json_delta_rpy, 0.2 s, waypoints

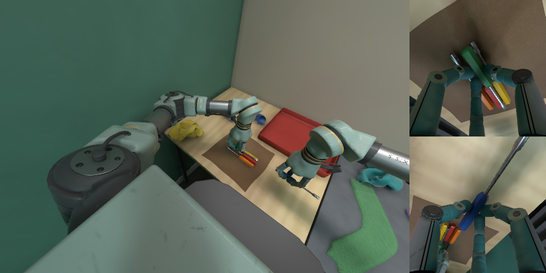R 455 -59 83, 0 0 -100, -100 10 0, 13, tips 0 -20 146, 8 8 142, -8 8 142. L 491 180 32, 0 0 -100, 100 -6 0, 14, tips 0 19 146, 10 -9 144, -9 -9 144. Base. Camera 86 50 590, 49 41 -77, 64 -77 0

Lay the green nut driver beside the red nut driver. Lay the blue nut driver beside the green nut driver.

{"right": {"position": {"x": -0.2, "y": -0.4, "z": 0.6}, "rotation": {"roll": 0.1, "pitch": -0.2, "yaw": -0.1}, "grip": 0.00, "thumb": {"thumb_x": 0.0, "thumb_y": 12.6, "thumb_z": -5.5}, "index": {"index_x": -4.7, "index_y": -6.1, "index_z": -3.4}, "middle": {"middle_x": 4.6, "middle_y": -6.1, "middle_z": -3.3}}, "left": {"position": {"x": 0.3, "y": -0.1, "z": -2.5}, "rotation": {"roll": 0.0, "pitch": -0.1, "yaw": 0.1}, "grip": 0.00, "thumb": {"thumb_x": 0.0, "thumb_y": -5.5, "thumb_z": -2.3}, "index": {"index_x": 0.7, "index_y": 3.0, "index_z": -0.3}, "middle": {"middle_x": -0.2, "middle_y": 3.1, "middle_z": -0.5}}, "base": {"forward": 0.1, "left": 0.1, "turn_left": 0.0}}
